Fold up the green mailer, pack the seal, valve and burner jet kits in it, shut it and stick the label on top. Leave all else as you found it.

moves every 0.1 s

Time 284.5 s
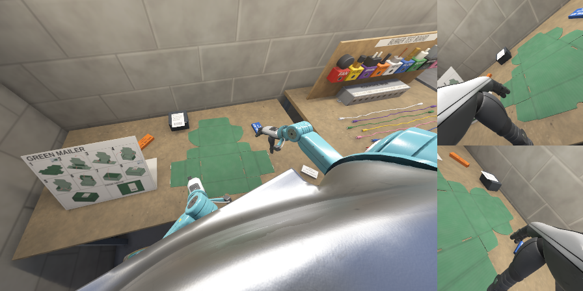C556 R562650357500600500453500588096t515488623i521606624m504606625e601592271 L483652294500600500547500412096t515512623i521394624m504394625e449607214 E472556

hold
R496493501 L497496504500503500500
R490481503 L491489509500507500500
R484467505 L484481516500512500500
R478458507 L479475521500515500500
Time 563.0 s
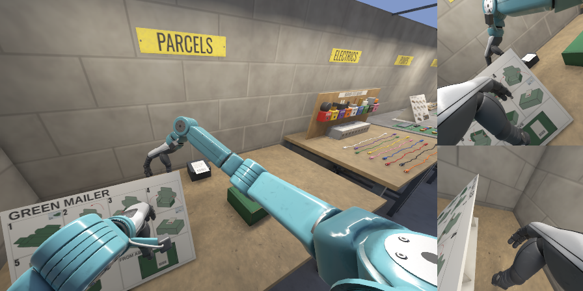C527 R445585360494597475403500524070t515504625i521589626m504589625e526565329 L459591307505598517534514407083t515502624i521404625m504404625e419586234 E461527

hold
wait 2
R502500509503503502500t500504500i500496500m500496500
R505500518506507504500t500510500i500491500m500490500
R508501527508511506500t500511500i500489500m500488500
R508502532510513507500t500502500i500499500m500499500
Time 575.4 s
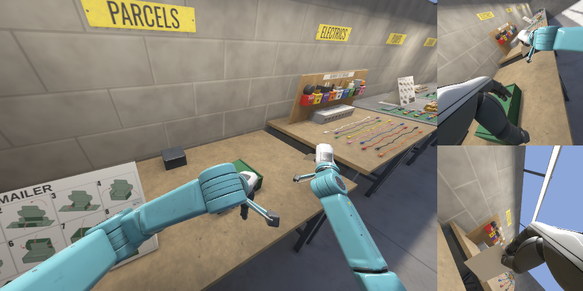C532 R608586373548555568516418555000t515538623i521549625m505551623e588603257 L525588319515598509462515409074t515498624i521409625m504408625e445582291 E504532

R461502498500488500500 L480505534502505501500t500487500i500512500m500512500e470490505
R452501498500485500500t502509497i500498499 L477505541503506500500t500488500i500512500m500512500e473499498
R449502497500484500500 L476505544503507501500t500489500i500512500m500512500e475500497
R449502498500484500500 L475506544503507501500t500491500i500512500m500512500
R449502498500484501500 L475505545504507501500t500491500i500511500m500511500
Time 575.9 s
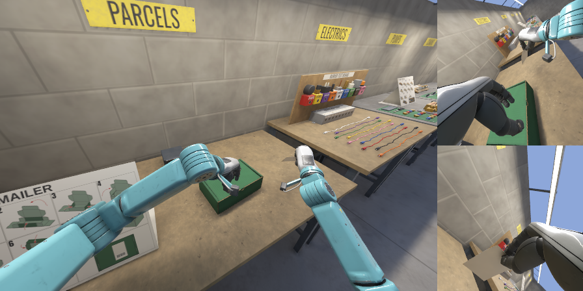C532 R584587372529555578502418557000t516538624i521548625m505551623e588605254 L513591339514598512451518414037t515480624i521428625m504427626e432579292 E504532

R449502498500484500500 L475505545504507500500t500492500i500505500m500506500
R449502497500484500500 L475505545504506500500t500498500i500503500m500504500
R449501498500483500500 L475505544504506500500t500497500
R449501498500483501500e504495508 L477505541504506501500i500503499m500502499
R450502498500484500500e503494510 L479505536503505501500t501493499i500506499m500503499
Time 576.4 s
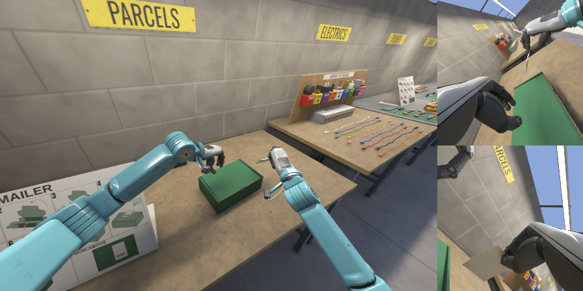C532 R558588371507555583487418556000t516538624i521548625m505551623e588604255 L502594361515597516442522421024t515473624i521434625m504435626e425575293 E504532

R450503498500484500500 L485503528502504500500t500499500i500501500m500501500
R450501499500484500500 L490502519502503500500i500498500m500499500
R453501499500485501500 L495501509i500497501
R458501499500486500500
R468501499500489500500
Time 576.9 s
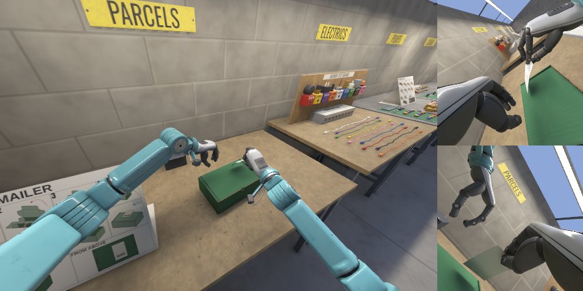C532 R530589370483555582471418549000t516538624i521548625m505551623e586601261 L496595371515597519438524425022t515471624i521435626m504435625e425573294 E504532

R478501499499493500500
R489501499
R497500500500499500500 L500500500
hold
hold
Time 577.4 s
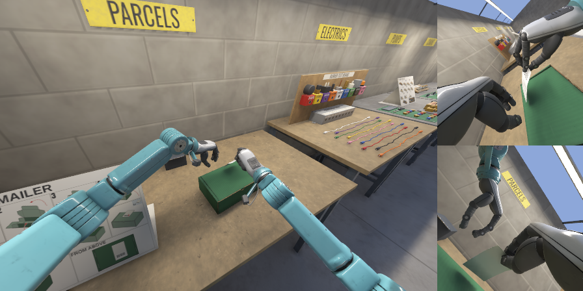C532 R523589369477555580468418548000t516538624i521548625m505551623e585599264 L496595371515597519438524425022t515472624i521435626m504435625e425573294 E504532

hold
hold
R499500500
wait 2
R500501500 L502501501
R499509500 L511503507
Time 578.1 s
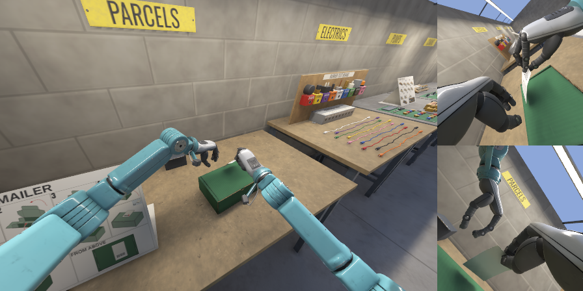C532 R523589369477555580468418548000t516538624i521548625m505551623e585600264 L496595371515597519438524425022t515472624i521435626m504435625e426573294 E504532

R499518498 L522505514
R503523493 L534508521500501500500
R507523489 L541510526
R508522488 L541513523
R508521489 L535517517
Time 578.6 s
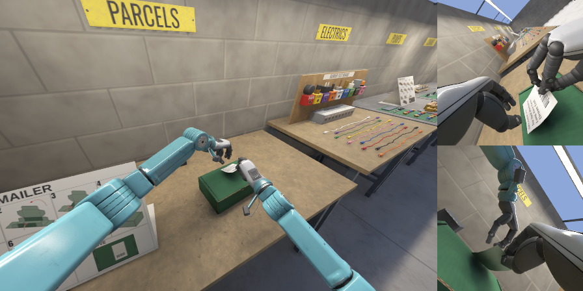C532 R525600366477555580468418548000t516538624i521548625m505551623e583605256 L513600382516597518437524426022t515472624i521435626m504435625e447567299 E504532

R505520491 L522521508
R504518493 L511522500
R503515495 L503520497
R502511497 L500516499
R501506499 L500512500
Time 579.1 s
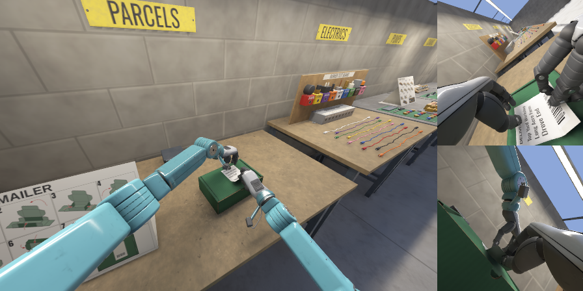C532 R527608362477555580468418548000t516538624i521548625m505551623e582608250 L519610383516597518437524426022t515472624i521435626m504435625e456567298 E504532

L500510500e500499500
R500501500 L500510500
hold
L500510500
hold
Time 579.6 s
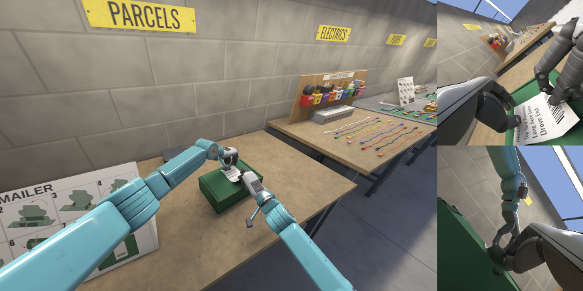C532 R528609362477555580468418547000t516538624i521548625m505550623e581609250 L519610384516597519437524426021t515471624i521435626m504435625e456567298 E504532

Lt501501501
R500500501t501505499i500499500m500499500
R499498502t501500500i500501500m500500501 Lt501502501
R499497503t500499500m500501500
R499497503t500498500i500502501m500502500
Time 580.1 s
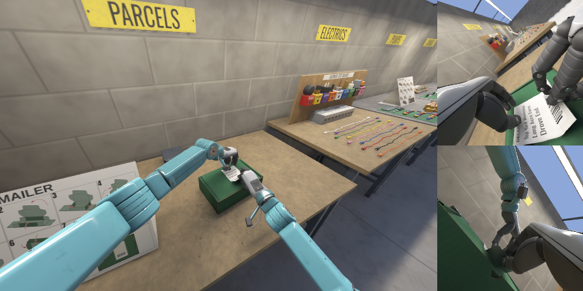C532 R527608363477555580468418547000t515536624i521548625m505551623e582608251 L519610384516597518437524426021t515471624i521435626m504435625e456567298 E504532

R499497503t500498499m500503499
R499497503t500498500i500505502m500503500
R500497502t500492500i500508500m500510501 Lt501503501
R502499499t500491500i500515500m500510502
R503500497t500491500i500514501 Lt502503501
